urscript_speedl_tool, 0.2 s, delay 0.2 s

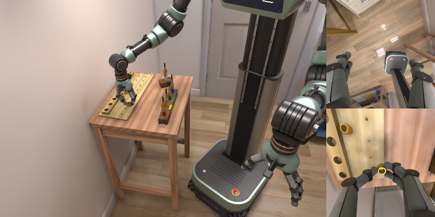R -233 780 982, 3 100 -2, 96 -3 -27, 14, tips 0 -16 146, 12 16 147, -12 16 146. L 255 597 374, 0 100 0, -72 0 69, 126, tips 0 75 145, 12 -74 147, -12 -74 147. Base. Camera 850, -4 65 76, 100 6 0

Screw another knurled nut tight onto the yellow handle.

speedl(in_tool([0.011, 0.205, -0.130, -0.01, 0.06, -0.86]), a=5) # right
rq_move(254) # right
set_thumb([0.000, 0.000, 0.000]) # right
set_index([0.000, 0.000, 0.000]) # right
set_middle([0.000, 0.000, 0.000]) # right
speedl(in_tool([0.000, 0.000, 0.000, 0.00, 0.00, 0.00]), a=5) # left
rq_move(0) # left
set_thumb([0.000, 0.000, 0.000]) # left
set_index([0.000, 0.000, 0.000]) # left
set_middle([0.000, 0.000, 0.000]) # left
set_base([0.000, 0.000, 0.00])
